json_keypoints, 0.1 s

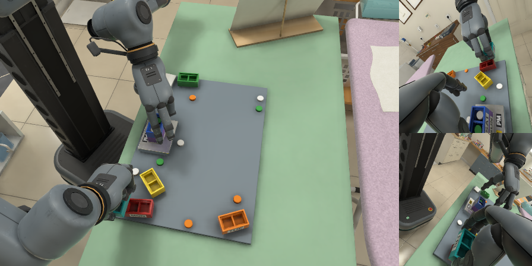R 525 -299 90, 2 0 -100, -33 94 -1, 51, tips 17 14 123, 27 81 125, 6 82 125, -14 43 56. L 484 -104 108, 0 0 -100, -83 55 0, 96, tips 17 12 122, 29 -104 124, 6 -106 125, -13 -40 67. Base. Camera 800 -404 674, -30 46 -83, 86 52 -2
{"right": {"points": [522.9, -299.0, 210.2, 537.1, -332.8, 90.5, 513.2, -265.5, 90.0], "thumb": [16.7, 13.7, 123.4], "index": [26.7, 81.3, 124.6], "middle": [5.6, 81.9, 124.5], "ring": [-13.6, 43.2, 56.1]}, "left": {"points": [483.6, -103.8, 228.2, 435.8, -71.6, 108.0, 532.4, -135.8, 108.3], "thumb": [16.7, 12.0, 121.8], "index": [28.9, -104.2, 124.1], "middle": [5.6, -106.1, 124.8], "ring": [-13.1, -40.4, 66.8]}, "base": [0.0, 0.0, 0.000]}

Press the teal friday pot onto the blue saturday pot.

{"right": {"points": [522.9, -298.9, 210.3, 534.6, -325.7, 90.6, 515.8, -272.5, 90.1], "thumb": [21.2, 53.5, 111.8], "index": [24.7, 59.7, 120.7], "middle": [5.6, 61.3, 119.3], "ring": [-13.5, 43.2, 56.5]}, "left": {"points": [483.6, -103.7, 228.2, 435.8, -71.5, 108.0, 532.4, -135.8, 108.3], "thumb": [16.9, 12.1, 121.9], "index": [29.5, -106.3, 123.8], "middle": [5.6, -106.7, 124.6], "ring": [-13.0, -40.5, 66.7]}}
